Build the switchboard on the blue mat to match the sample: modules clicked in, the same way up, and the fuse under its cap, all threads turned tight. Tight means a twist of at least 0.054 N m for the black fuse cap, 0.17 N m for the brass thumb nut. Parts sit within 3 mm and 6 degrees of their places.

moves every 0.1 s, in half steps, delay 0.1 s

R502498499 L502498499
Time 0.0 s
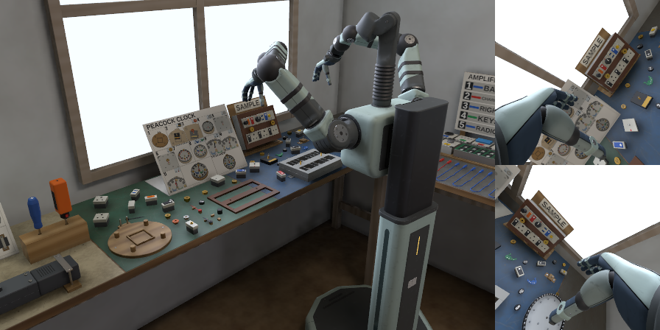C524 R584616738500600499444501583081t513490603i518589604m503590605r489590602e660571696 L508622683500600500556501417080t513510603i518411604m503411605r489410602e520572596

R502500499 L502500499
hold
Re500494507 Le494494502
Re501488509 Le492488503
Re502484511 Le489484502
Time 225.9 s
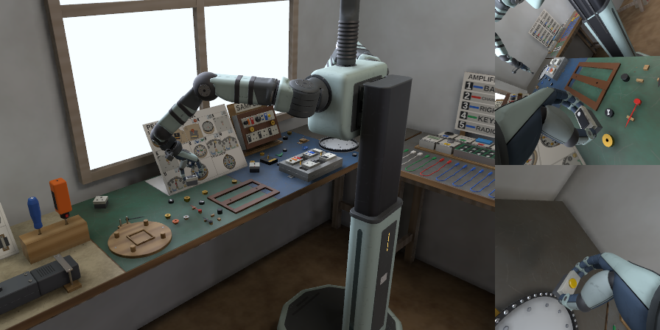C524 R633676785500600500575500566039t513513605i520565605m505565605r492536547e625576719 L453675623500600500408500460039t513487604i520435605m505435605r491464547e478584591

Rt501517497i499491498 Lt502477495 B439486438
Rt501516497m500492498 B443487443
Rt501518497 B450488450
Rt502523495i499488498m499489497 B460490459
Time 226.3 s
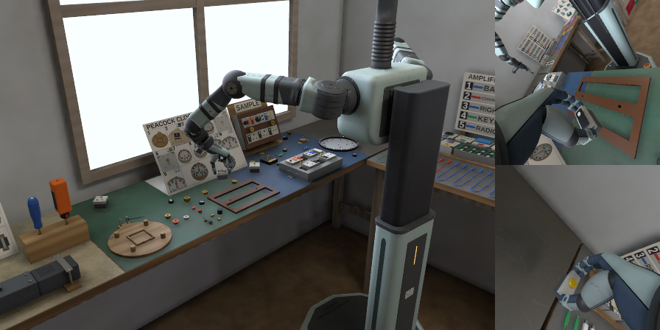C524 R691676758500600500586500551040t512512604i520565605m506565605r492536547e665576698 L483675634499600500402500478039t513487604i520435605m505435605r491464547e499585597

Rt502528493i499486497m499487496 Lt501478495m499511497 B472493471
Rt502530492i499485497m499486496 Lt501479496i499510499 B484496484
hold
Rt502529492
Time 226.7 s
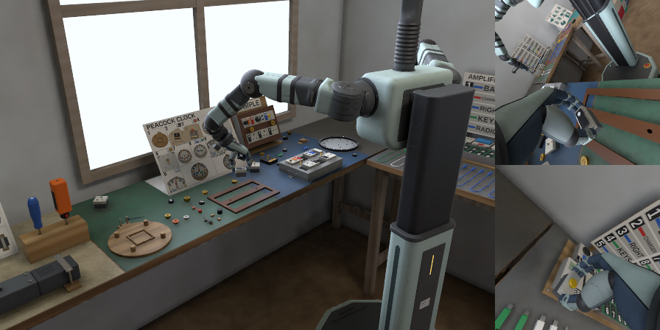C524 R707676747500600500589500546039t512513604i520565605m505565605r492536547e677576690 L492675636500600500401500484039t513487605i520435605m505435605r491464547e506585599

Rt503528493 Lm500510497
Rt502526494i499487498m500488497 Li499510498
Rt502524494m500489497
Rt502522495i499489498m500490497 Lt501477495i499511498m500511497
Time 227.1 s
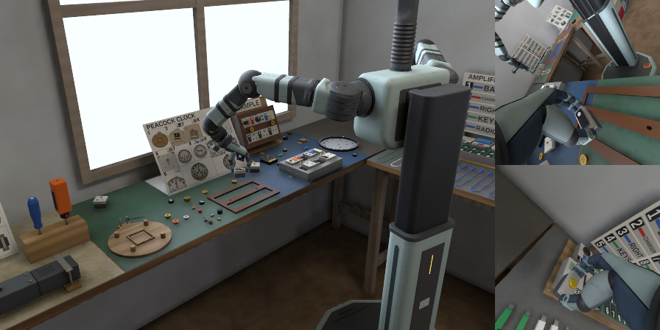C524 R706676748500600499589500546039t512513604i520565605m505565605r492536547e677576690 L491676636500600500401500484039t513487605i520435605m505435605r491464547e506584599

Rt502521496m500490498 Lt501475494
Rt502520496i499490498m500491498 Li499512498m500512497
hold
Rt501519497 Lt502475494
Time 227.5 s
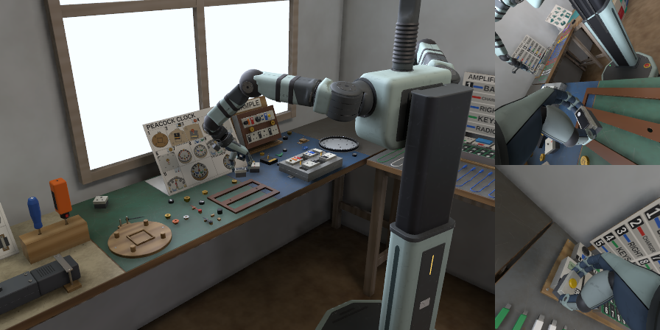C524 R706676748500600500589500546040t512513604i520565605m505565605r492536547e677576690 L491676636500600500401500484039t513487605i520435605m505435605r491464547e506584599

Rt501521496 L503498498500498500500
Rt502523495i499488498m500489497 L518496505500486500500
Rt502525494 L536496517500470500500t502476495i499511498m499511497
Ri499487498m499488497 L564494533500442500500
